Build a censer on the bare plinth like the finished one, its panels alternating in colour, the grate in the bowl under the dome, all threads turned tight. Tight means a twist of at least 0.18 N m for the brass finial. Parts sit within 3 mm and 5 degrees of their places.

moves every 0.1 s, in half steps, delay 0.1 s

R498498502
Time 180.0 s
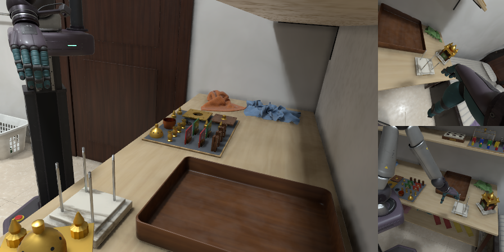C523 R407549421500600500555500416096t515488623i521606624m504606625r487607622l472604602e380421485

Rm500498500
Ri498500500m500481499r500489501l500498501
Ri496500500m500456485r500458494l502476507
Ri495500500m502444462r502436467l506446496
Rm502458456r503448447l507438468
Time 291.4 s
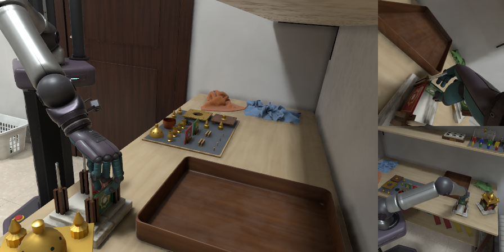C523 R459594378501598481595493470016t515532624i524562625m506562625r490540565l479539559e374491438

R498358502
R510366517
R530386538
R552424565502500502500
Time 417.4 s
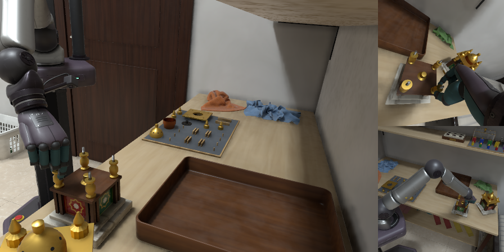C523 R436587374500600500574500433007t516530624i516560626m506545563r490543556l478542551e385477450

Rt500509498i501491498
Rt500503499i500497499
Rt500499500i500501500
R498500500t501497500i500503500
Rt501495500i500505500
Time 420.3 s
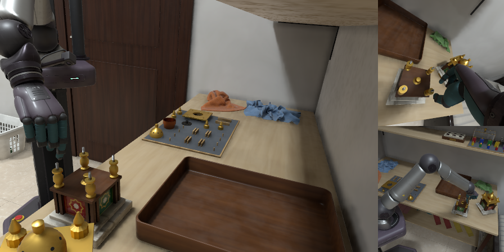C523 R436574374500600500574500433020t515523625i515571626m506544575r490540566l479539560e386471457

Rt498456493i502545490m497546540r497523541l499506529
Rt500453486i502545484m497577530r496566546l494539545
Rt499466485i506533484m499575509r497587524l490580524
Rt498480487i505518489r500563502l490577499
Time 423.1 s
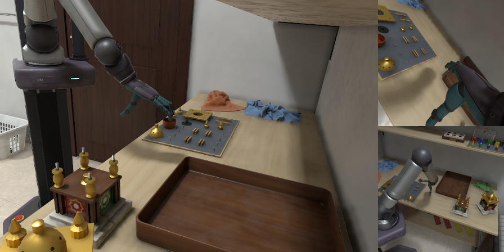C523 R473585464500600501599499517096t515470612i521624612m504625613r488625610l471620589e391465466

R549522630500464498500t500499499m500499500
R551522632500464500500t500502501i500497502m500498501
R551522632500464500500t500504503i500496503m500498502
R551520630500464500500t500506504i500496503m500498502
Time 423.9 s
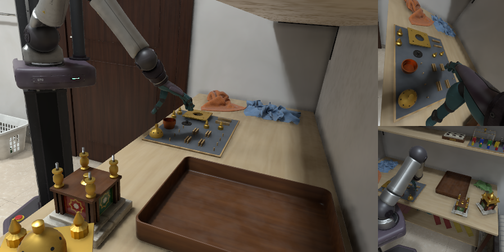C523 R489592504501600501584499554096t515471613i521623613m504624614r488625610l471620589e410472473

R551522630500464500500
R549520632500464500500e574536578
R549520630500464498500e570540579
R549520630500464498500e566546581
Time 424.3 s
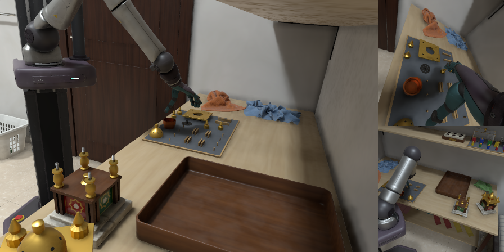C523 R498596526500600501571499570096t515470612i521623613m504624614r488625610l471620590e423478484

R551522632500462498500e565552584
R551522630500462498500e561558586
R551522632502462498500e557564589
R549522630502464498500e551570590
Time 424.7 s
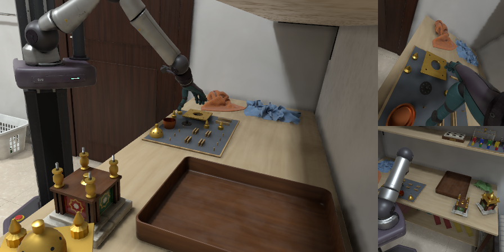C523 R507601550500600501552499585096t515470612i521623613m504624614r488625610l471620590e436488502

R549522628500464498500e547578590
R543526613500468500500e540582581
R534530592500474500500
R521538560500484500500
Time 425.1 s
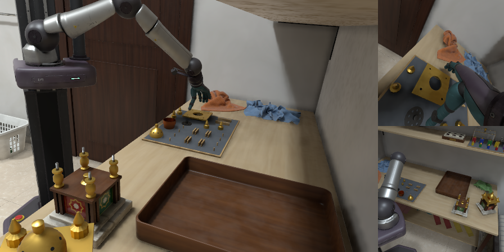C523 R515605569500600501535499594096t515470612i521623613m504624614r488625610l471620589e443500515

R511540531
R502532512
hold
hold
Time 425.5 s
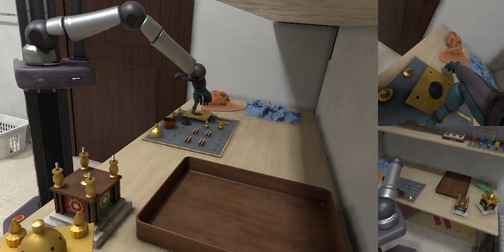C523 R517611573500600501532499595096t515470612i521623613m504624614r488625610l471620590e445507518

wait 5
R496498499
hold
hold
hold
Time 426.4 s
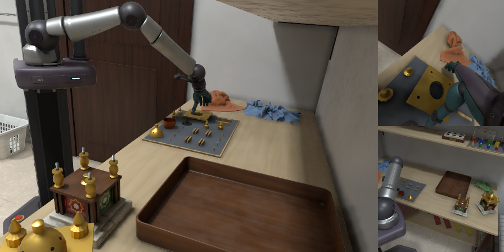C523 R517611573500600501532499595096t515470612i521623613m504624614r488625610l471620590e445507518

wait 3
R498506500
R496516501
R496524501
R496526501
R498524500500498498500
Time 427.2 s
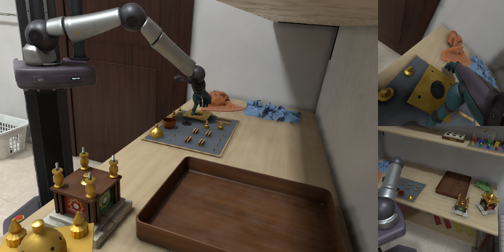C523 R516614573500600501532499595096t515470612i521623613m504624614r488625610l471620590e446509518

R498524500
R498524500
R498524498
R498516500
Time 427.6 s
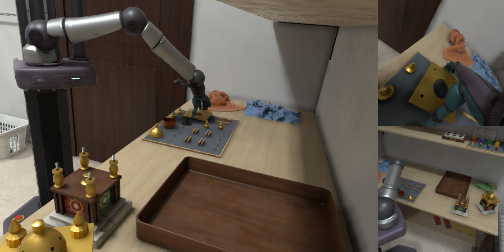C523 R516617573501600501531499595096t515470612i521623613m504624614r488625610l471620590e446512518

hold
hold
hold
Rt500504503i500495504m500495504r500495504l501496504
hold
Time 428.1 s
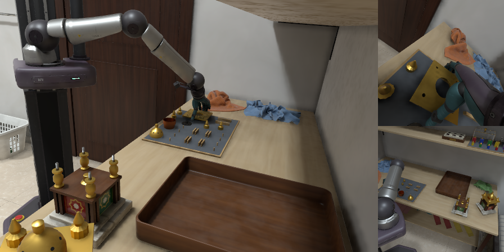C523 R517620573501600501531499595096t515470612i521623613m504624614r488625610l471620590e447514518

Ri500494504m500495504r500495504l501496504
Rt500498499i500493504m500495504r500495504l500495504
Rt500496497i500499500m500495503r500495504l500495504
Rm500494503r500494504l500495504
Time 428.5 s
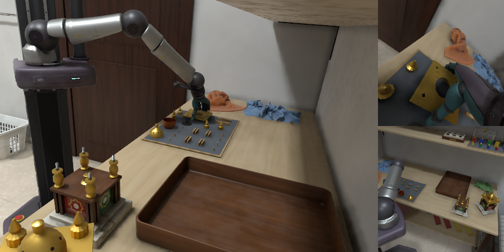C523 R517620573501600501531499595096t515473615i521618617m504618619r488619615l472615594e447514518

Rm500494503r500493504l500495504
Rm500495503r500498500l500495504
Rt500504502i500498501m500499500r500497501l500499501
Rt500513507i500493503m500496500r500496501
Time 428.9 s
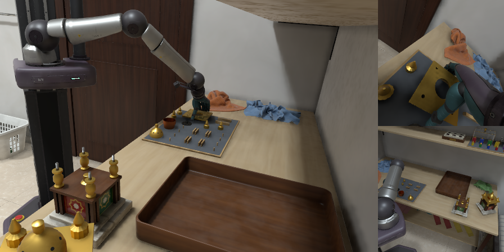C523 R517619573501600501531499595096t515469612i521618616m504614622r488614618l472608600e447514518

Rt500522510i500488505m500492501l500501499
Rt500523509i500488504
Rt500522507i500485506m500488503r500494502l500497502
Rt500521506i500484506m500487503l500497502
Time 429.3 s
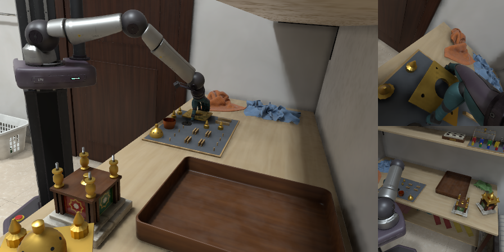C523 R517619573501600501531499595096t516478617i521615618m504612621r488614618l472608600e447514518

R498496498
R498490498t499520506m500488503r500494502
R498484498t498519506
R498476500
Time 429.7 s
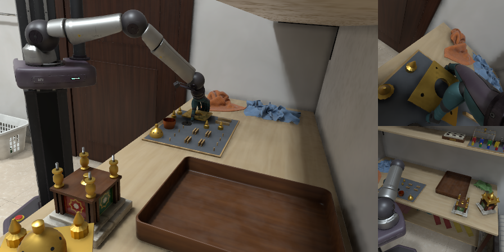C523 R517619573501600501531498595096t517479618i521615618m504611622r487613618l472605602e447514517

R498472500t496519505r501494502
R498470502
R496478501
R496490499t501523505i500486505m500491502r500499501l500497502
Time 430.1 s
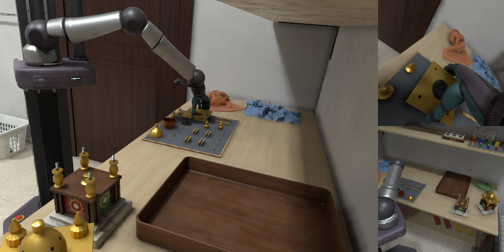C523 R517615573501600501531499595096t514489621i521605622m504603625r488608620l472605602e446510518

Rt502526504i500483506m500487501r499492502l500491505
R498498498502500500500
Rr500494502
Rt501515501r500496501
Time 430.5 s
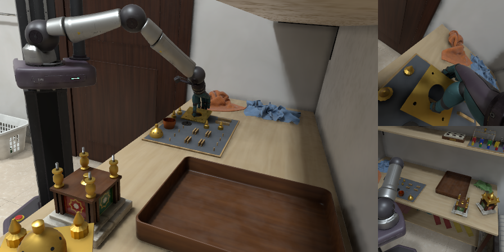C523 R517613573501600501531499595074t515505625i521595627m504593626r487601622l472597606e446509518

Rt501518500i499486499m500489498l501494502
R496502501t501514499i500488498m500490499r500498500l501491503
R496502501t501512498i500488497m500491499r500499500l500491502
Rt501519492i500478495m500481498r500499500l500487501
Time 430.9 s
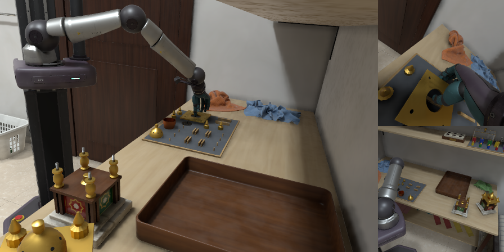C523 R517614573501600501531499595045t516523626i521583627m504584625r488598623l473591608e446510517

Rt501519492i500476495m500478498l500478500
Rr500499500
Rt501518494i499484497m500487498r500499500
R498502498t502521493i499488498
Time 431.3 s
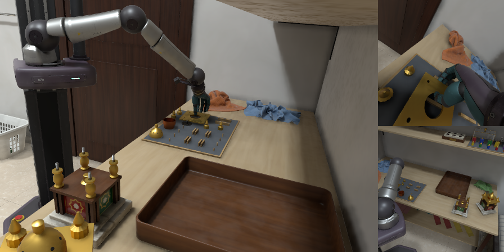C523 R516614573501600501531498595029t516527623i521571625m504571626r488597623l472568609e446510517

R498508498r500499500
R498514500i500488497
R498518500
R496522501
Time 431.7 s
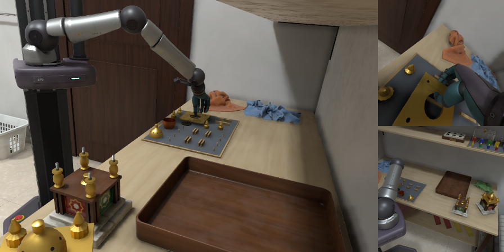C523 R517615573501600501531498595029t516527623i521572626m503572626r488596622l473566609e446511517

R496526501
R496528499
Rt501520494i500486497m501489498r500499500
hold
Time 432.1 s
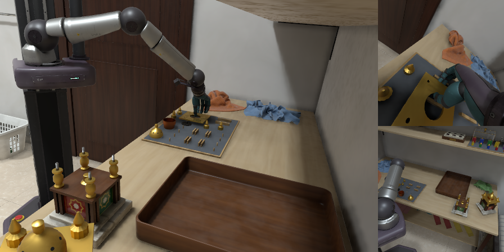C523 R517616573502600502531497595029t517526623i521570625m504570625r488596622l473566609e446512517

hold
hold
hold
R498498500500500500500
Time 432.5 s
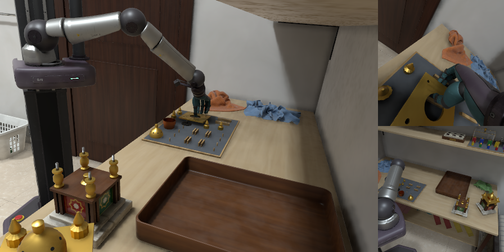C523 R517616573502600503532497595029t517524624i521569625m504568624r488595622l473566609e446513517

hold
hold
hold
hold
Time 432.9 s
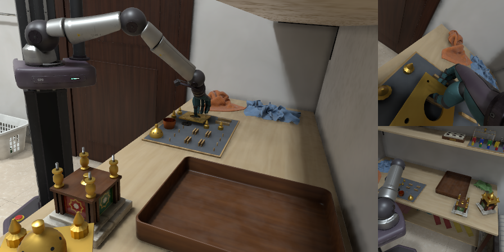C523 R517616573502600503532497595029t517524624i521569625m504568625r488595622l473566609e446512516

hold
R498498500
hold
hold
hold
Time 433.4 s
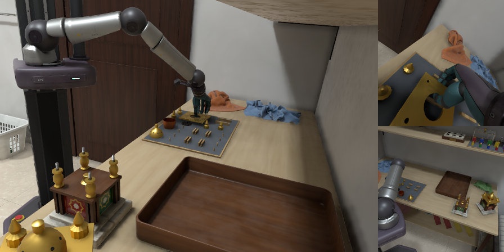C523 R518616573502600503532497595029t517524624i521569625m504568626r488595622l473566609e446512516

Rt500520494i499489497m500491497r500499500
Rt500509498i500495499m500496499
Rt500499500i500501500m500501500r500501500
Rt500497500i500503500m500503500r500503500l500503500
Rt500496500i500505500m500505500r500506500l500505500
Rt499486500i500514500m500515500r500514498l499518500
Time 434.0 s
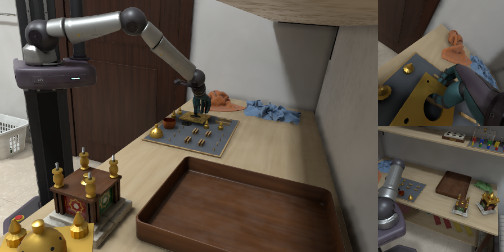C523 R518616573502600503532497595032t517523624i521570625m504570625r488597623l473568609e446512516

Rt498470500i500529499m500525500r500522491l500523499
Rt498455496i500545494m500540498r500528483l499528495
Rt498441486i500555485m500557485l499529487
Rt502438475i500538482m500536486r500511491l500524485
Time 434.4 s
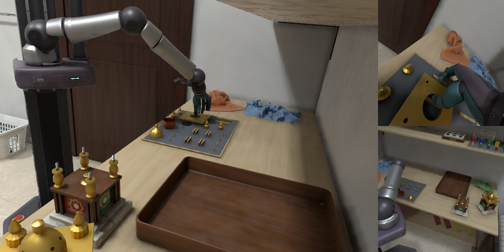C523 R518614575502600503531496595075t516513626i521604623m504601625r488623611l472596607e446511517

Rt502443471i500512491m500515491r500505496l501516489
Rt500453466i500499499m500499499
Rt498490490i500495503m500496502
R496498503t497504504l499505495
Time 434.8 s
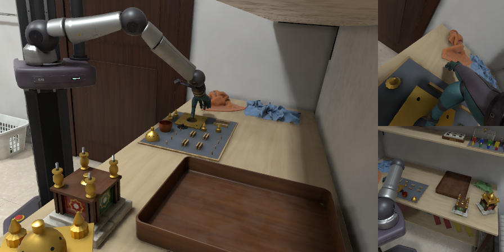C523 R518616572502600503532497595096t517462605i521625611m504625613r488631605l472616594e446512516

Rt499506506
Rt502507505l499503497
Rt498504502r500498502
Rt499503502r500495504
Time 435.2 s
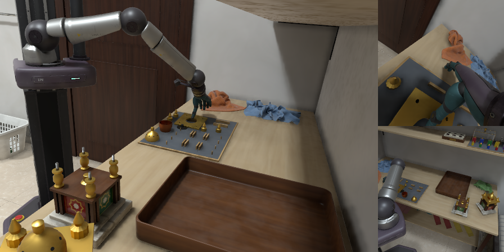C523 R517616573502600503531497595096t517468612i521623613m504623614r488631605l471620590e446512516

Rr500493506
Rr500495504
hold
hold
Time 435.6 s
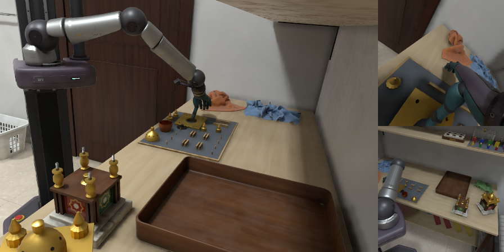C523 R517616573502600503531497595096t515470613i521623613m504623614r488624610l471620590e446512516

R494494501498500502500
R490488501
R490476501
R494466501
R498470500
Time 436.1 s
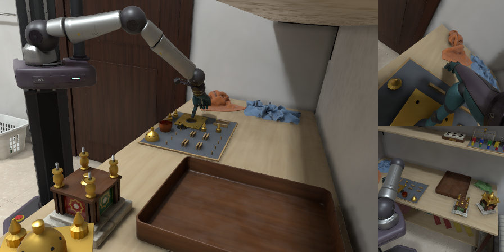C523 R517615573501600502531498595096t515470613i521623613m504623614r488624610l471620590e446510517

R498480500
hold
hold
hold
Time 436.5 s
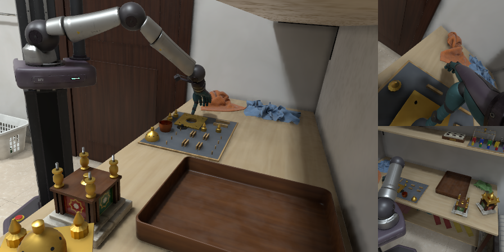C523 R516611573501600502532498595096t515470613i521623613m504623614r488624610l471620590e445507516

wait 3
Re501506496
Re503514477
Re506524461
Re507532449
Re507536449
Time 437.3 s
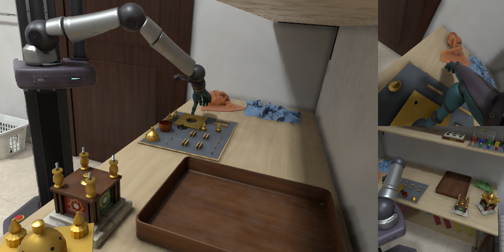C523 R516611573501600502531498595096t515470613i521623613m504623614r488624610l471620590e445509513

Re505538451
Re503542451
Re502542455
Re502548457
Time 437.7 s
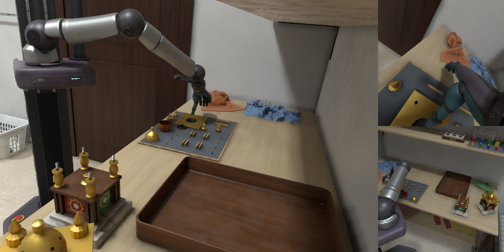C523 R516611573501600502532498595096t515470613i521623613m504623614r488624610l471620590e446516503

Re502552461
Re498554460
Re499560464
Re497564466
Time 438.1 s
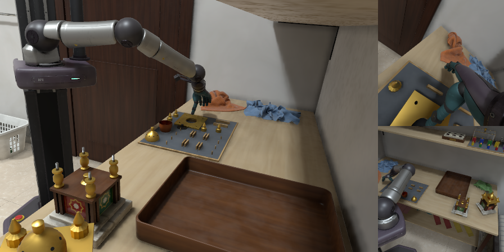C523 R516611573501600502531498595096t515470613i521623613m504623614r488624610l471620590e446522497

hold
Re495572477
R498494500e490572475
R494482499e490552475
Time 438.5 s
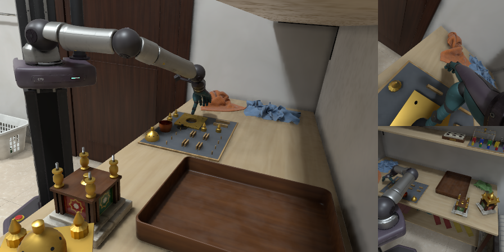C523 R516611573501600502531498595096t515470613i521623613m504623614r488624610l471620590e446530492

R492468497498504500500e493508483
R490468497498516500500e498476486
R492478499500528500500
R492490499500538500500
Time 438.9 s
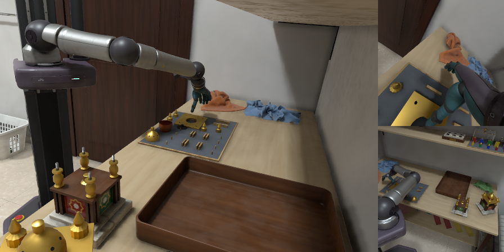C523 R516607573501600501534499594096t515470613i521623613m504623614r488624610l471620590e444535488

R492492499500544500500
R490494499500546500500
R488496500500548500500
R488496500500548498500e499410535
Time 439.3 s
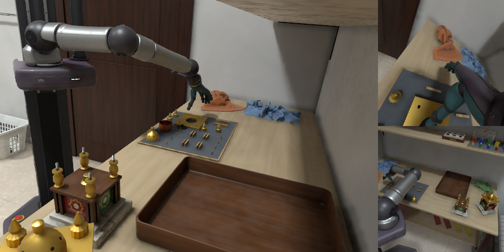C523 R515606572501600501557499582096t515470613i521623613m504623614r488624610l471620590e444522488

R488496500500548500500e497406551
R488496500500548500500
R488498498500548500500
R488496498500548500500
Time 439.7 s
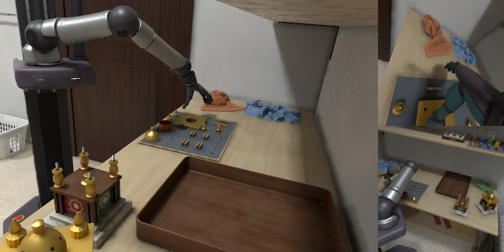C523 R513606572501600501577499563096t515470613i521623613m504623614r488624610l471620590e443505498

R488496498502548500500
R488494498502548500500
R490494499500548500500e486462573
R490496499500548500500
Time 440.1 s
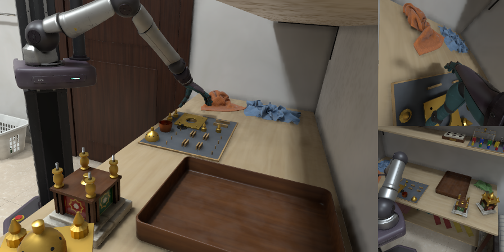C523 R512606572501600501590499544096t515470613i521623613m504623614r488624610l471620590e440495511

R490496499500550500500
R488498498500550500500
R486496498500548498500
R481496497500548498500
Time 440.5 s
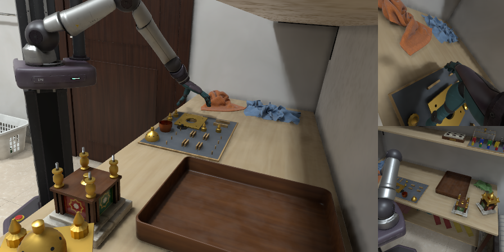C523 R510605572501600500599499514096t515470613i521623613m504623614r488624610l471620590e438491520

R475496496500548500500
R467498495500548500500
R465500493500546500500
R467508495500540500500
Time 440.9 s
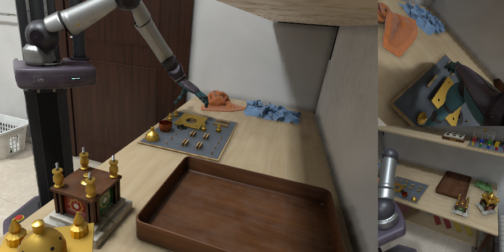C523 R506605571501600500599499486096t515470613i521623613m504623614r488624610l471620590e437490525

R473514496500532500500
R481528497
R488534498498510500500
R493528497
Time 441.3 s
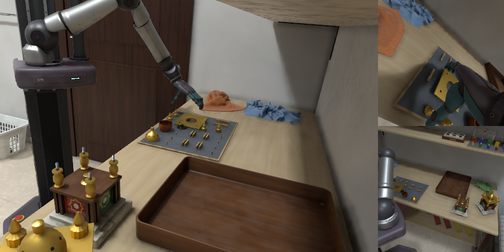C523 R503607570502600500595499470096t515470613i521623613m504623614r488624610l471620590e437491528

hold
R498504500
hold
hold
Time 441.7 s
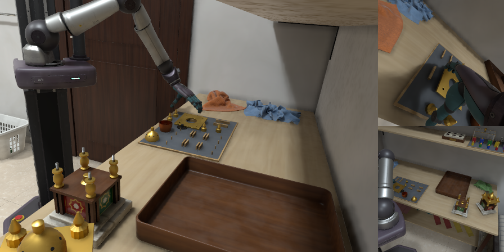C523 R502611570501600499595498469096t515470613i521623613m504623614r488624610l471620590e438493530

hold
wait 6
R496504513
R496508525
R496518527
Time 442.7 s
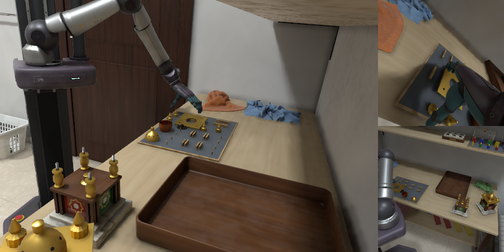C523 R502612571501600499595499469096t515470613i521623613m504623614r488624610l471620590e438494531

R497522519
R497526507
R498528500e510526501
R498528500
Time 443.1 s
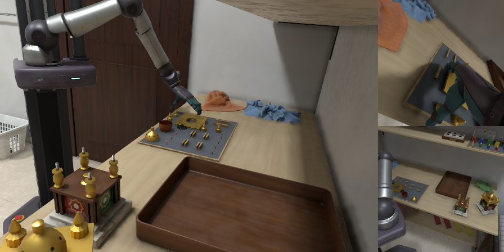C523 R502615574501600499595499469096t515470613i521623613m504623614r488624610l471620590e439496533

R498528498
R498520500
hold
Rr500497503
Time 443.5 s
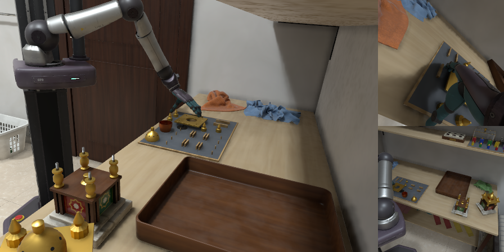C523 R502618574503600499595497469096t515470613i521623613m504623614r488627608l471620590e440500534

R497508496503498504500t500504502i500494504m500495504r500494505l501497503
hold
Rt500504502i500495504m500495504r500492505l501497503
Ri500496503m500494503r501492505l500496503
